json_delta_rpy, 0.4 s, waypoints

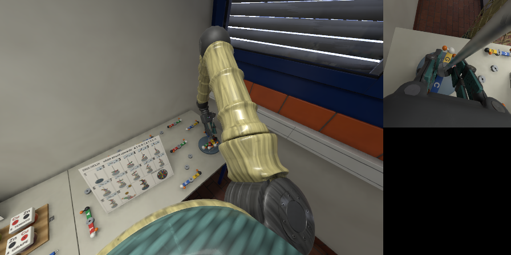R 516 -624 155, -63 14 -77, 21 98 0, 33. Base. Head -42 43. Camera 112 -57 841, 54 -49 -68, -67 -74 0

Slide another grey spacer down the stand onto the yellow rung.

{"arm": {"position": {"x": -0.1, "y": 0.3, "z": -31.4}, "rotation": {"roll": -0.1, "pitch": -0.4, "yaw": 0.0}, "grip": 0.01}}
